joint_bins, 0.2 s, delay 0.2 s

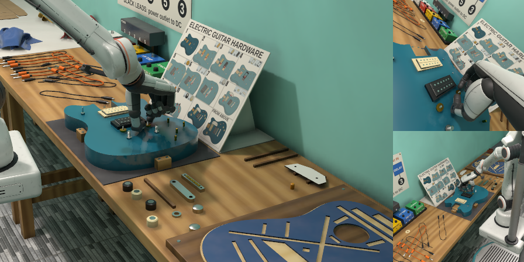R joints 31 -2 132 43 56 -122, 490 -75 850, 9 7 -99, 80 59 11, 7, tips 24 46 155, 25 87 157, 9 61 105, -14 57 93, -30 56 84. Torso joints 381. Base. Camera -66 -1515 1520, 40 82 -41, 90 -43 2

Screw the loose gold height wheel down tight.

128 128 128 128 128 128 0 128 130 128 128 126 128 128 128 128 128 128 128 128 128 128 128 128 128 128
